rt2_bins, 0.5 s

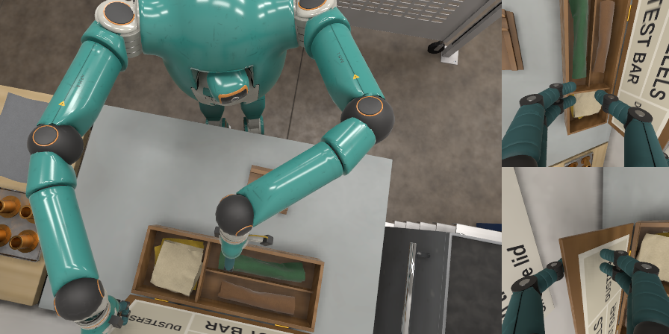R 760 -279 1095, 56 -13 -82, -79 20 -57, 43, tips 0 -31 145, 12 29 146, -12 29 146. L 588 8 1082, 37 -9 -92, 90 -22 38, 27, tips 0 22 145, 12 -21 147, -12 -22 147. Base. Camera 502 54 1804, -17 1 -99, 5 100 0

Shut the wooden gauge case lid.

0 116 131 130 130 136 128 163 128 122 129 128 131 129 128 132 129 128 128 128 128 128 128 200 128 128 128 128 128 128 128 128 128 128 128 128
